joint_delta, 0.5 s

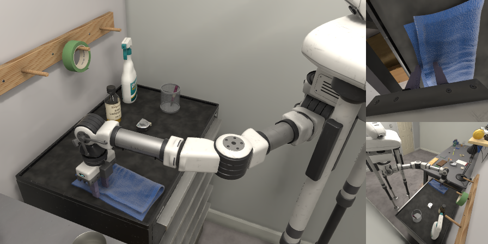R joints -95 89 86 58 92 93 12, 509 604 19, 0 -2 -100, 42 -91 2, 31. Torso joints 620. Camera -157 828 754, 64 -50 -58, -59 -81 5

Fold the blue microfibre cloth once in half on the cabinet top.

R494499500521499500485479
